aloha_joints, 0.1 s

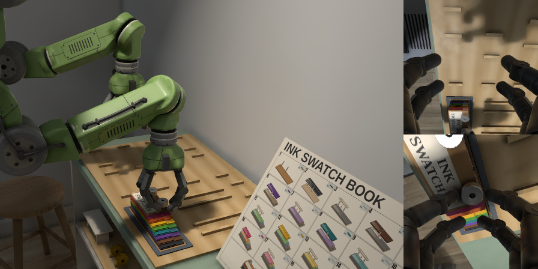R joints 0 -23 34 98 120 142 140, 378 -219 813, -2 -8 -100, 96 -29 0, 29, tips 18 -21 146, 18 24 147, -18 15 145, -18 -14 144. L joints -23 -32 72 73 119 150 -38, 396 64 903, 0 0 -100, 100 0 0, 69, tips 18 42 147, 18 -42 147, -18 -42 147, -18 42 147. Torso joints 728. Base. Camera -11 -1059 1368, 46 80 -38, 88 -48 5
[-0.402, -0.557, 1.262, 1.274, 2.068, 2.610, -0.669, 0.55, 0.018, 0.042, 0.147, 0.018, -0.042, 0.147, -0.018, -0.042, 0.147, -0.018, 0.042, 0.147, 0.006, -0.402, 0.592, 1.706, 2.098, 2.470, 2.446, 0.23, 0.018, -0.021, 0.146, 0.018, 0.024, 0.147, -0.018, 0.015, 0.145, -0.018, -0.014, 0.144, 0.728, 0.000, 0.000, 0.000]

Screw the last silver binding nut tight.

[-0.402, -0.557, 1.262, 1.274, 2.069, 2.609, -0.669, 0.55, 0.018, 0.043, 0.147, 0.018, -0.042, 0.147, -0.018, -0.043, 0.147, -0.018, 0.042, 0.147, 0.006, -0.402, 0.594, 1.704, 2.098, 2.470, 2.437, 0.22, 0.018, -0.022, 0.146, 0.018, 0.023, 0.146, -0.018, 0.021, 0.146, -0.018, -0.020, 0.146, 0.728, 0.000, 0.000, 0.000]
